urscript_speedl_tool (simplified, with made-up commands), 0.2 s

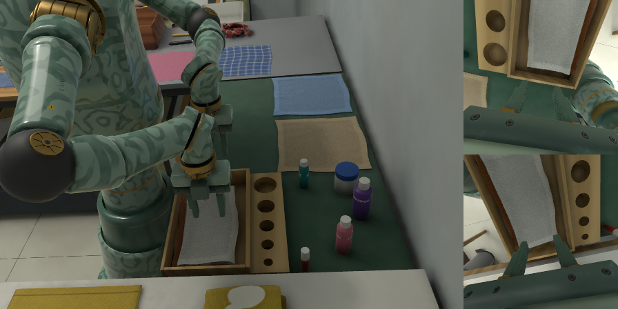R -115 640 609, 1 100 1, 100 -1 -5, 45. L -112 639 809, -1 100 -1, -100 -1 6, 45. Base. Camera 1537, -7 63 78, 99 10 0

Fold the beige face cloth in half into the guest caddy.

right: speedl(in_tool([0.000, 0.000, 0.000, 0.00, 0.00, 0.00]), a=5)
right: rq_move(150)
left: speedl(in_tool([0.000, 0.000, 0.000, 0.00, 0.00, 0.00]), a=5)
left: rq_move(151)
set_base([0.000, 0.000, 0.00])
